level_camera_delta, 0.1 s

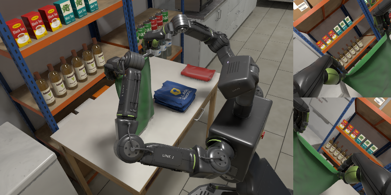R -49 558 1019, -32 94 12, -88 -34 33, 0, tips 17 39 125, 22 53 127, 5 53 125, -12 47 121, -28 49 110. L -181 557 827, -23 94 27, 60 35 -72, 0, tips 14 -45 124, 22 -55 126, 1 -50 126, -13 -47 122, -28 -49 110. Base. Camera 1872, -6 64 77, 100 10 0

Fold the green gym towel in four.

R531501479498499494500t503536480i498478490m499490495r500500500l500500500 L531502478495500495500t506467481i497520491m503510495r500500500l500500500 B500500500
